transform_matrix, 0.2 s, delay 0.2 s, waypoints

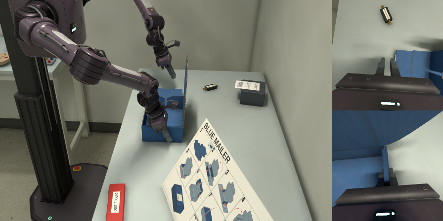R 528 -141 823, 39 4 -92, 10 -99 0, 9. L 482 290 884, 42 4 -91, 11 -99 0, 14. Base. Camera 699 -1261 1702, -13 82 -55, 99 16 0
right matrix: 0.915 0.101 0.390 0.528 0.092 -0.995 0.043 -0.141 0.392 -0.003 -0.920 0.823; gripper: 0.009
left matrix: 0.900 0.110 0.421 0.482 0.101 -0.994 0.044 0.290 0.424 0.003 -0.906 0.884; gripper: 0.014
base: 0.000 0.000 0.000

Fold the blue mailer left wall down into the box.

right matrix: 0.902 0.100 0.420 0.531 0.091 -0.995 0.043 -0.142 0.422 -0.001 -0.907 0.817; gripper: 0.000
left matrix: 0.900 0.110 0.421 0.483 0.101 -0.994 0.044 0.288 0.423 0.003 -0.906 0.868
